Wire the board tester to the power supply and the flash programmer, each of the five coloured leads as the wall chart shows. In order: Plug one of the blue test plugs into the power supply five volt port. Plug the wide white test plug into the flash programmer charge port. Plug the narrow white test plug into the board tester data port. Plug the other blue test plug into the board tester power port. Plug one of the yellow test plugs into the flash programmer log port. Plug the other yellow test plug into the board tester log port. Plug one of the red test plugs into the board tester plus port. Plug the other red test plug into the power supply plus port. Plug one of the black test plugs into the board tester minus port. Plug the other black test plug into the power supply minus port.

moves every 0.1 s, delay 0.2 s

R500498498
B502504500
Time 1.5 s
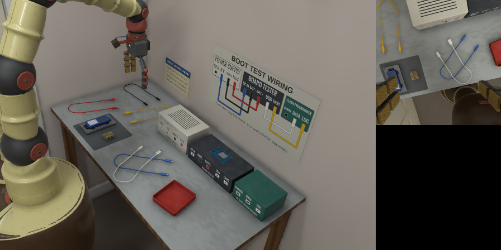C536 R464675560499600499547500412132e412566477

B507515500
R499499500 B515529500
B521542500
B526550500
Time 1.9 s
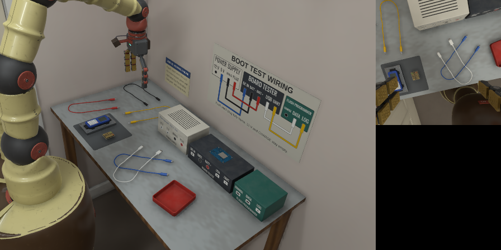C536 R464675563499600500547500412132e412566480

B527554500
B526551500
B522543500
B516531500
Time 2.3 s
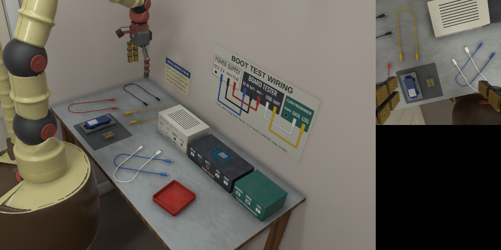C536 R463676587499600499547499412132e412567501

B508517500
hold
hold
hold
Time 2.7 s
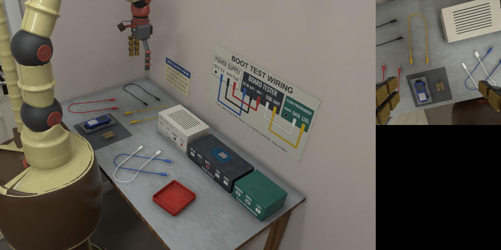C536 R463676598499600499547499412132e411566514

hold
hold
hold
hold
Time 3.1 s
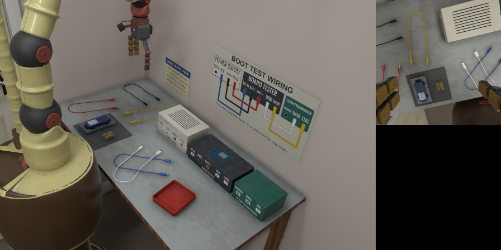C536 R463675598499600499547500412132e411566515

hold
R502503492500500500460
R505510486500501500460
R509520475500503500460
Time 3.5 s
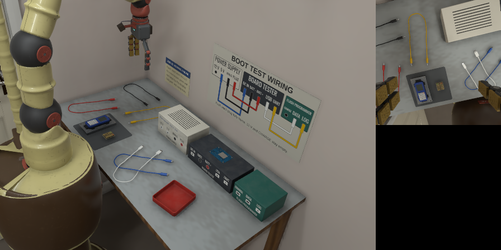C536 R463675598499600499547500412132e411566515

R513527466500505500500
R516534457500508500460
R518537452501511499460
R518539451501512499460
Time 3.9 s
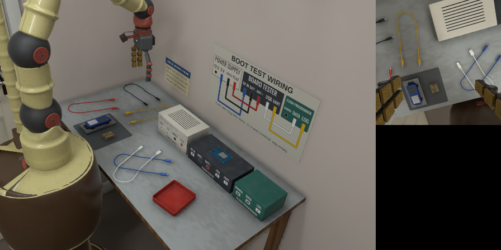C536 R467685588499600499543500410120e412566513

R518540450500512499460
R519540451499512499460
R519540451499512499462
R519540450500512499500
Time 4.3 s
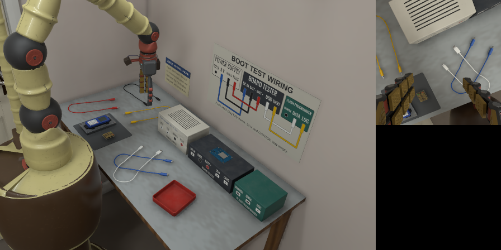C536 R474701568499600500527501404084e414568509

R519540449500512499500
R519539450500512499500
R519540451499512498500
R519541451499512498500
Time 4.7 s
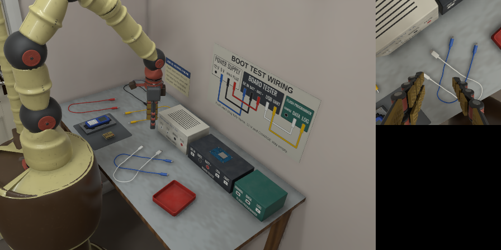C536 R481718549499600501511501401050e422571508

R518541452499511499500
R517540457499509499500
R514537464499506499500
R509529475
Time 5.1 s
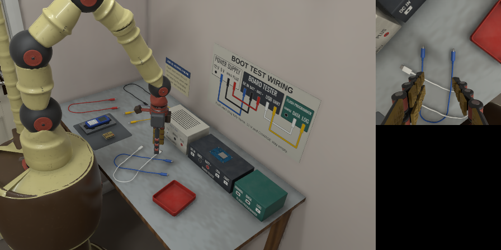C536 R488735530499600501495501400050e434576506

R506519484
R502509492
hold
R500499500500500499500
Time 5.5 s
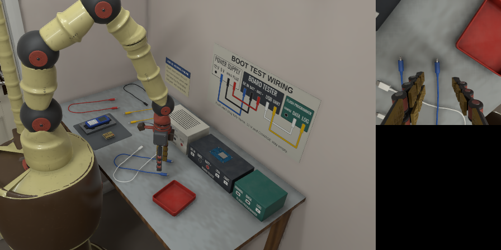C536 R491746520499600500491500400050e445583505

hold
hold
R500507501500500500477
R500516502
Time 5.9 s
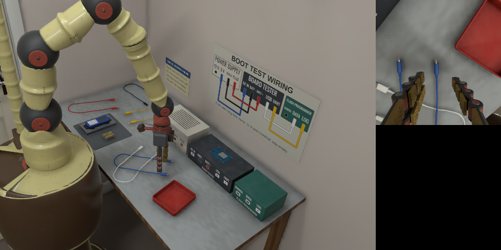C536 R491746520500600500491500400050e445584505

R500526502500501500500
R500529502
R499525501
R499516500
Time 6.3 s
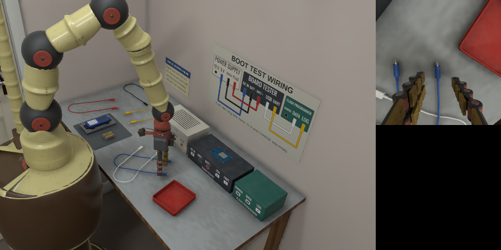C536 R492754521499600500490500401047e450588507

R499507499
hold
R499502499500500500490
R499502499500500500490
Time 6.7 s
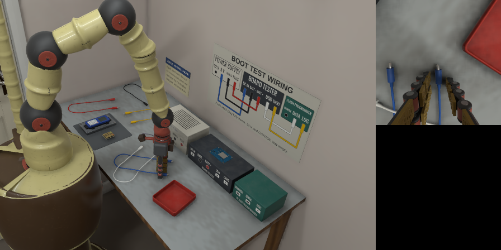C536 R492759522500600500490500401028e455592509

R499502499500500500490
hold
hold
R499502499501500499490
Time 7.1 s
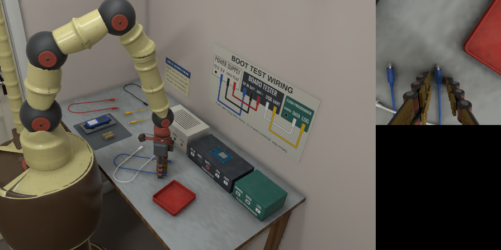C536 R492759522500600500490500401027e455593509

R499502499501500499490
R498501499500500500492
R499501500500500500486
hold
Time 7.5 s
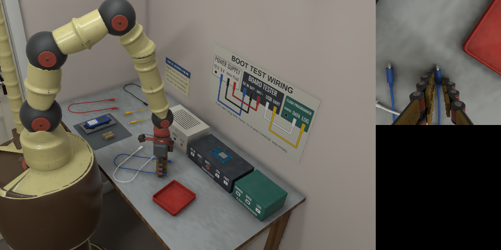C536 R492760521500600500490500401012e455593509

hold
hold
R499499499
hold
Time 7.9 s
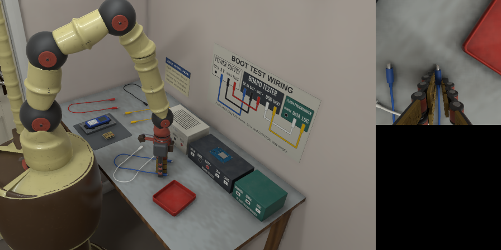C536 R492760521500600500490500401010e455593509

hold
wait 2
R499490500
R499479502500499500500
R498463511500494500500
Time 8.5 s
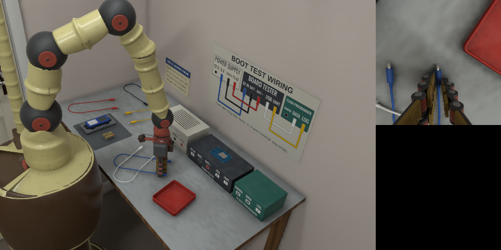C536 R492760521500600500490500401010e455593509

R494454521499488500500
R491451536499479500500
R487456548500472501500
R484470558500468501500
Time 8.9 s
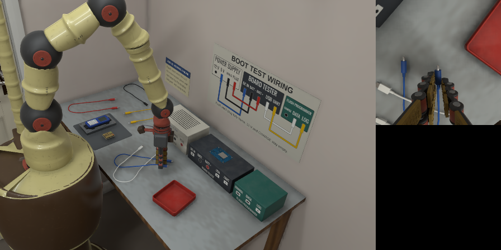C536 R491748525501600500498500400010e446585508

R481486563500468501500
R482504563500469501500
R486517558501472501500
R492529548501480501500
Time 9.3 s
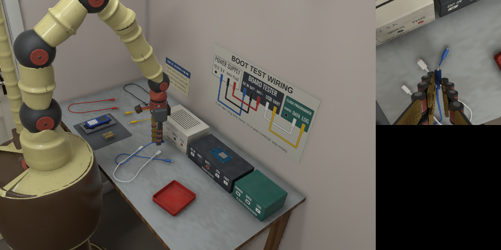C536 R486736547501600499537498407010e436579515

R497534537502488501500
R502530525
R505520516502498500500
R504509508
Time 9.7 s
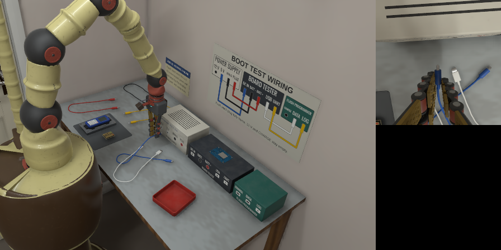C536 R483746567500600498562499422010e440588530

hold
hold
hold
hold
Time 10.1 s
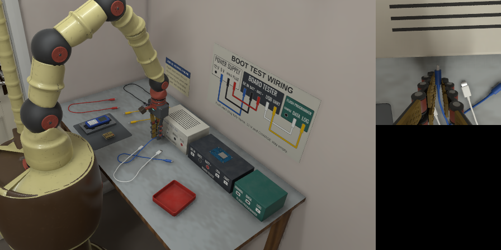C536 R484751572500600500564500423010e444592534

hold
hold
R499497498
hold
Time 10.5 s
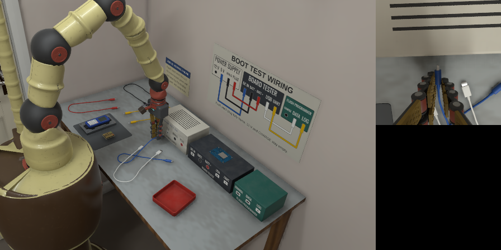C536 R484752572500600500564500423010e444592534

hold
hold
hold
R503498501
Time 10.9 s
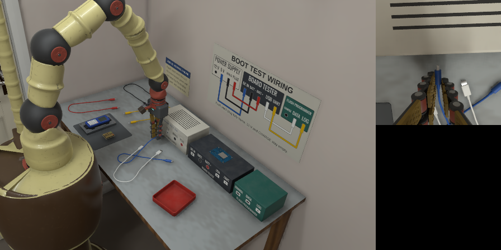C536 R484751572500600500564500423010e443592534

R506498503
R508498505500499500500
R507499505
R506498505
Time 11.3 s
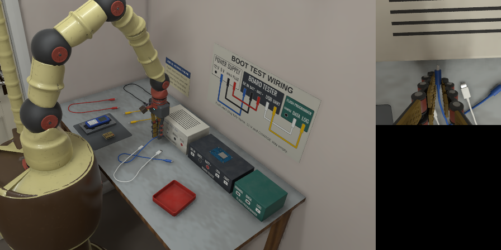C536 R486751573500600500564500423010e444593534

R506498504
R506498504
R507499504
R506498505
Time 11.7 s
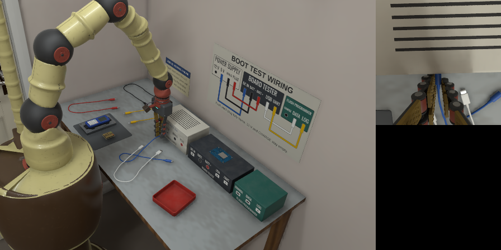C536 R489751575500600499564500423010e445594536

R508496506
R509495506500501500500
R510494507500500500500
R510495506502500498500
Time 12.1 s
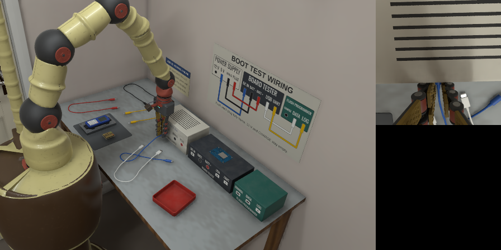C536 R490751576498600499564500423010e447595537

R508496505504500495500
R504497502
R502496500501501498500
R500497498
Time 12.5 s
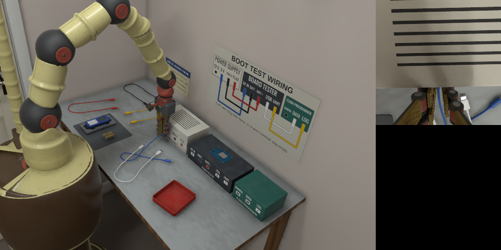C536 R491751577500600500565500424010e447596537

R499497497
hold
hold
R499497497500500500515
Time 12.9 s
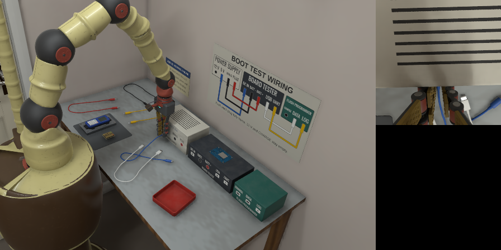C536 R491751577500600500564500423010e447595537

hold
hold
hold
hold
hold
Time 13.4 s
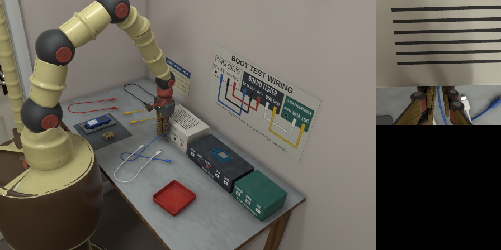C536 R491751577500600500564500424013e447595536

R500499500
hold
R499495498
R498488497
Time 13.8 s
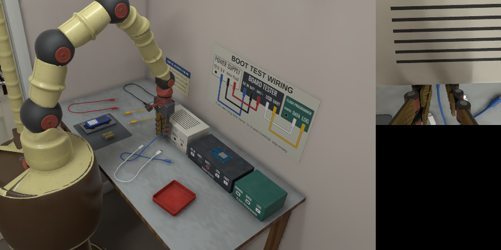C536 R491751577500600500564500423025e447595536

R495480491
R489474482
R486473468500495500525
R488476455500487500500
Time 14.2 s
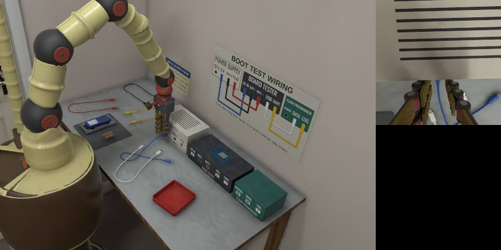C536 R490747576500600500564500423025e444592534

R493489451499481500500
R498507455499481500500
R500519467499486501500
R501519479499493501500
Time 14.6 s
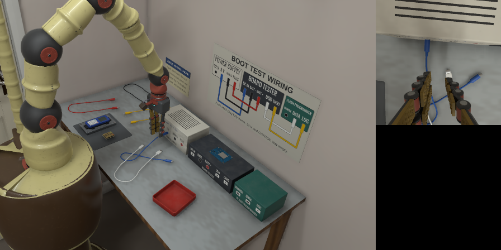C536 R485739559501600500577500436026e438583522

R500512489
hold
hold
R499498499
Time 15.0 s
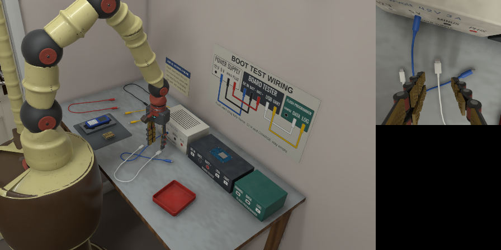C536 R485746551500600500583500444050e442586521

hold
R500500499500500500481
R501506500
R501514501
